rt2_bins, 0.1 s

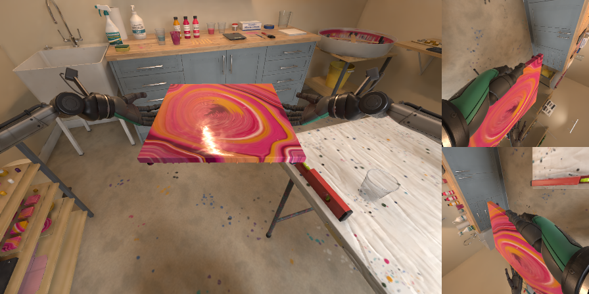R 633 -192 223, 52 85 14, 43 -11 -90, 15, tips 69 88 87, 30 114 118, 6 121 124, -19 114 119, -42 97 103. L 633 187 222, 50 -85 14, -43 -11 89, 16, tips 69 -87 87, 30 -114 118, 5 -122 124, -19 -115 119, -42 -98 103. Base. Head 0 38. Camera 125 0 489, 73 0 -68, 0 -100 0

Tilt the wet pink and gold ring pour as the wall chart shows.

0 128 128 128 128 128 128 219 128 128 128 128 128 128 128 128 128 128 128 128 128 128 128 128 128 128 128 128 128 218 128 128 128 128 128 128 128 128 128 128 128 128 128 128 128 130 129 129 128 128
